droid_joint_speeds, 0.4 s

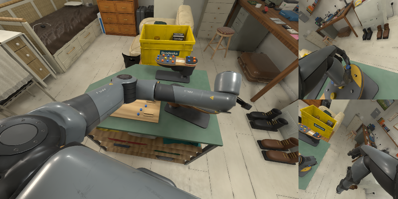R joints 61 91 -13 111 92 -99 38, 505 -335 1282, 0 0 -100, 100 0 0, 96, tips 17 -13 122, 29 106 123, 6 107 125, -18 107 121. L joints 65 14 -69 90 34 -73 60, 555 -179 900, 0 0 -100, -88 47 0, 4, tips 17 -30 108, 25 -57 109, 6 -44 68, -13 -41 61. Torso joints 620. Base. Head 21 53. Camera 120 27 1367, 57 22 -79, 36 -93 0

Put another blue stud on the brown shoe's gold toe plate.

[0.00, 0.00, 0.00, 0.00, 0.00, 0.00, 0.00, 0.00, 0.000, 0.000, 0.000, 0.000, 0.000, 0.000, 0.000, 0.000, 0.000, 0.000, 0.000, 0.000, 0.00, 0.00, 0.00, 0.00, 0.00, 0.00, 0.00, 0.90, 0.000, 0.011, 0.001, 0.000, -0.008, 0.001, 0.000, 0.000, 0.000, 0.000, 0.000, 0.000, 0.000, 0.000, 0.000, 0.000, 0.00, 0.00]
